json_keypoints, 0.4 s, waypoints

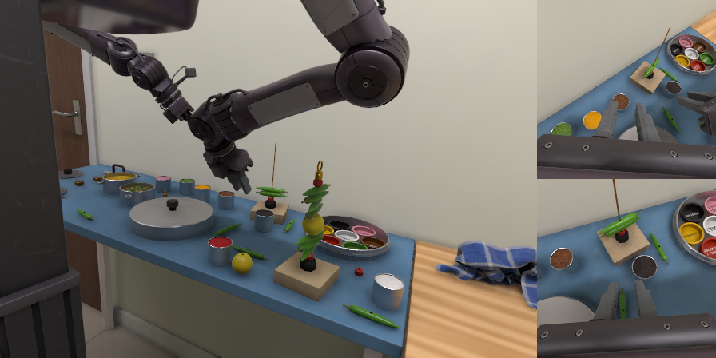R 374 -8 941, 58 -2 -82, -4 -100 0, 24. L 400 165 1053, 57 -38 -73, -55 -83 0, 25. Base. Camera -233 -510 1188, 79 55 -27, 58 -81 7
{"right": {"points": [304.9, -5.2, 1039.5, 374.8, 14.2, 941.5, 373.2, -29.7, 941.5]}, "left": {"points": [331.5, 210.1, 1140.1, 387.6, 146.0, 1052.7, 412.4, 183.3, 1052.7]}, "base": [0.0, 0.0, 0.000]}

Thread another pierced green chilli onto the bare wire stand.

{"right": {"points": [272.4, 13.3, 989.8, 341.9, 33.1, 891.5, 340.4, -10.8, 891.5]}, "left": {"points": [314.3, 224.7, 1153.4, 375.3, 163.8, 1067.0, 397.7, 202.6, 1067.1]}, "base": [0.1, 0.0, 0.000]}
